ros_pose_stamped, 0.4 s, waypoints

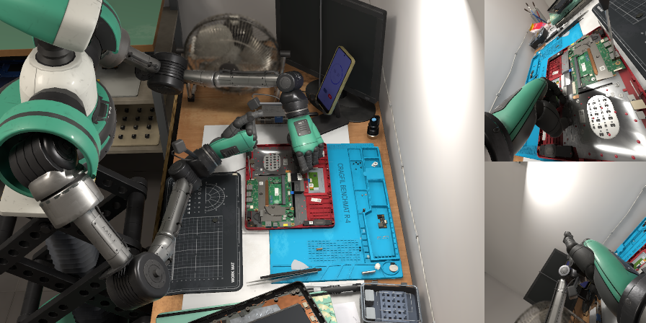R 429 107 226, 33 87 36, 90 -40 14, 0, tips 54 100 77, 23 46 56, 5 44 53, -13 42 47, -29 40 44. L 547 111 10, 1 -1 -100, -26 96 -2, 1, tips 18 -35 107, 18 -59 108, 6 -43 74, -10 -40 66, -22 -39 60. Base. Camera 438 -1183 1246, -2 73 -68, 100 -3 -6
right_pose: {position: {x: 0.4291, y: 0.1066, z: 0.2261}, orientation: {x: -0.440, y: -0.354, z: -0.713, w: 0.416}}
right_gripper: {position: 0.0000}
right_thumb: {thumb_x: 0.0537, thumb_y: 0.0997, thumb_z: 0.0775}
right_index: {index_x: 0.0232, index_y: 0.0462, index_z: 0.0560}
right_middle: {middle_x: 0.0050, middle_y: 0.0443, middle_z: 0.0529}
right_ring: {ring_x: -0.0126, ring_y: 0.0418, ring_z: 0.0465}
right_little: {little_x: -0.0288, little_y: 0.0404, little_z: 0.0436}
left_pose: {position: {x: 0.5474, y: 0.1112, z: 0.0096}, orientation: {x: -0.132, y: 0.991, z: -0.007, w: 0.003}}
left_gripper: {position: 0.0009}
left_thumb: {thumb_x: 0.0177, thumb_y: -0.0352, thumb_z: 0.1065}
left_index: {index_x: 0.0184, index_y: -0.0589, index_z: 0.1077}
left_middle: {middle_x: 0.0063, middle_y: -0.0433, middle_z: 0.0743}
left_ring: {ring_x: -0.0100, ring_y: -0.0400, ring_z: 0.0659}
left_little: {little_x: -0.0216, little_y: -0.0386, little_z: 0.0596}
base: {forward: 0.0000, left: 0.0000, turn_left: 0.000}

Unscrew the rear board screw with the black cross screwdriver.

right_pose: {position: {x: 0.4591, y: 0.0871, z: 0.2245}, orientation: {x: -0.535, y: -0.179, z: -0.811, w: 0.153}}
right_thumb: {thumb_x: 0.0546, thumb_y: 0.0996, thumb_z: 0.0773}
right_index: {index_x: 0.0226, index_y: 0.0476, index_z: 0.0553}
right_middle: {middle_x: 0.0050, middle_y: 0.0472, middle_z: 0.0523}
right_ring: {ring_x: -0.0127, ring_y: 0.0438, ring_z: 0.0463}
right_little: {little_x: -0.0290, little_y: 0.0413, little_z: 0.0436}
left_pose: {position: {x: 0.5464, y: 0.1116, z: 0.0034}, orientation: {x: -0.132, y: 0.991, z: -0.002, w: 0.000}}
left_gripper: {position: 0.0013}
left_thumb: {thumb_x: 0.0178, thumb_y: -0.0350, thumb_z: 0.1059}
left_index: {index_x: 0.0174, index_y: -0.0606, index_z: 0.1091}
left_middle: {middle_x: 0.0062, middle_y: -0.0433, middle_z: 0.0744}
left_ring: {ring_x: -0.0100, ring_y: -0.0402, ring_z: 0.0658}
left_little: {little_x: -0.0214, little_y: -0.0386, little_z: 0.0596}
base: {forward: -0.0002, left: -0.0001, turn_left: 0.000}
